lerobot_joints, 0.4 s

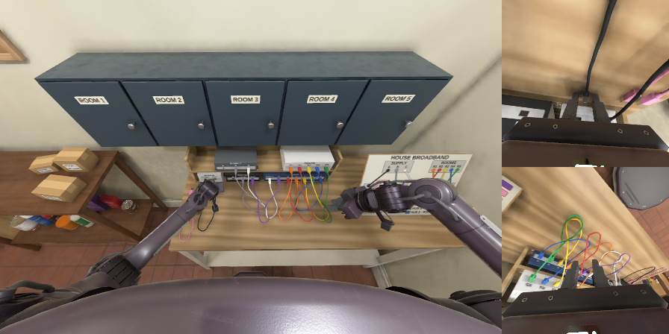R joints -22 64 11 118 -65 -14 57, 404 -310 183, 32 32 -89, -70 72 0, 25. L joints 14 22 -39 76 2 -51 50, 581 189 16, 57 11 -82, -19 98 0, 25. Torso joints 785. Base. Head 0 52. Camera 129 -2 769, 61 0 -79, 0 -100 0
{"right_j1.pos": -22.2, "right_j2.pos": 63.9, "right_j3.pos": 11.2, "right_j4.pos": 117.7, "right_j5.pos": -64.8, "right_j6.pos": -14.0, "right_j7.pos": 56.6, "right_grip.pos": 23, "left_j1.pos": 14.2, "left_j2.pos": 21.7, "left_j3.pos": -38.5, "left_j4.pos": 75.9, "left_j5.pos": 2.5, "left_j6.pos": -50.6, "left_j7.pos": 50.3, "left_grip.pos": 23, "t1.pos": 784.7, "forward.pos": 0.0, "left.pos": 0.0, "turn_left.pos": 0.0, "pan.pos": -0.1, "tilt.pos": 52.0}

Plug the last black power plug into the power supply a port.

{"right_j1.pos": -22.1, "right_j2.pos": 63.9, "right_j3.pos": 11.1, "right_j4.pos": 117.7, "right_j5.pos": -64.8, "right_j6.pos": -14.0, "right_j7.pos": 56.6, "right_grip.pos": 23, "left_j1.pos": 14.2, "left_j2.pos": 21.7, "left_j3.pos": -38.5, "left_j4.pos": 75.9, "left_j5.pos": 2.5, "left_j6.pos": -50.6, "left_j7.pos": 50.2, "left_grip.pos": 0, "t1.pos": 784.7, "forward.pos": 0.0, "left.pos": -0.1, "turn_left.pos": 0.0, "pan.pos": 0.0, "tilt.pos": 52.0}
